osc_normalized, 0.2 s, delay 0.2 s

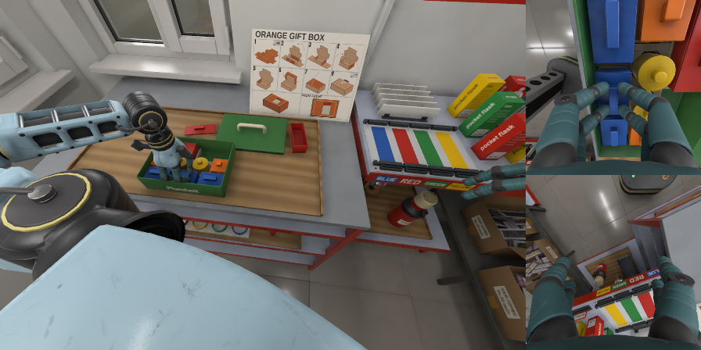R 514 -276 208, 0 0 -100, 0 100 0, 112, tips 19 -66 131, 19 66 131, -19 66 131, -19 -66 131. L 263 422 72, 0 -1 -100, 92 40 0, 9, tips 18 13 130, 19 -13 130, -19 -12 130, -19 14 131. Base. Head 33 56. Camera 113 39 555, 47 30 -83, 54 -84 0

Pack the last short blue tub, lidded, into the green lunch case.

[0.000, 0.000, 0.000, 0.000, 0.000, 0.000, -1.00, 0.000, 0.000, 0.000, 0.000, 0.000, 0.000, 0.000, 0.000, 0.000, 0.000, 0.000, 0.000, 0.076, 0.052, 0.083, 0.000, 0.001, 0.013, 0.57, 0.000, 0.013, 0.000, 0.000, -0.012, 0.000, 0.000, -0.012, 0.000, 0.000, 0.009, 0.001, 0.000, 0.000, 0.000, 0.000, 0.000]
